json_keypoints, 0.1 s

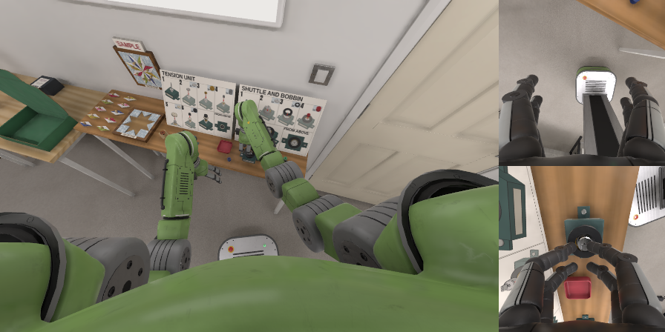R 585 -46 924, 0 0 -100, -93 37 0, 14, tips 18 -15 146, 18 15 147, -18 15 146, -18 -15 146. L 406 166 982, 0 0 -100, 0 -100 0, 126, tips 18 74 147, 18 -74 147, -18 -74 147, -18 74 147. Camera 98 -6 1647, 47 -5 -88, -10 -99 0
{"right": {"points": [585.3, -46.3, 1044.2, 601.2, -52.7, 924.2, 569.3, -40.0, 924.2], "thumb": [18.2, -15.3, 146.3], "index": [18.4, 15.1, 146.6], "middle": [-18.4, 14.7, 146.4], "ring": [-18.4, -14.9, 146.2]}, "left": {"points": [405.8, 166.1, 1102.0, 405.6, 92.9, 982.1, 405.6, 239.0, 981.9], "thumb": [18.4, 74.0, 146.6], "index": [18.4, -74.1, 146.5], "middle": [-18.4, -74.1, 146.5], "ring": [-18.4, 74.1, 146.5]}}

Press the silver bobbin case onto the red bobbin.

{"right": {"points": [583.3, -47.0, 1058.5, 599.2, -53.4, 938.6, 567.2, -40.7, 938.5], "thumb": [18.1, -15.4, 146.3], "index": [18.4, 14.9, 146.6], "middle": [-18.4, 14.8, 146.4], "ring": [-18.4, -14.4, 146.2]}, "left": {"points": [405.7, 166.0, 1101.9, 405.7, 92.9, 982.0, 405.6, 239.0, 981.9]}}
